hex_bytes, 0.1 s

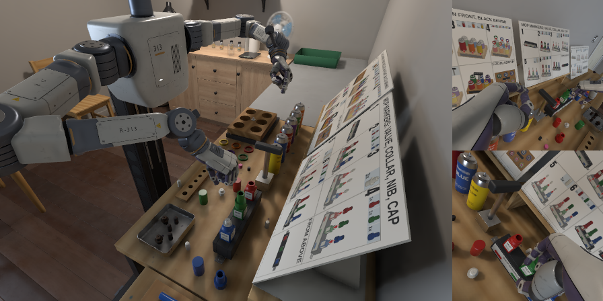R -10 465 475, 1 100 0, 100 -1 -9, 14, tips 15 27 124, 15 67 125, 6 43 74, -10 40 66, -21 39 59. L 159 317 805, -56 64 -52, -68 0 74, 0, tips 33 -78 95, 28 -110 121, 5 -40 64, -9 -38 59, -22 -37 55. Base. Camera 601, 0 60 80, 100 1 0

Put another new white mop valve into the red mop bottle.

8CD7CF8DB80B80384DDD0800800800800800800800800800800800800800800800800800800800800800FFF800800800800800800800800800800800800800800800800800800
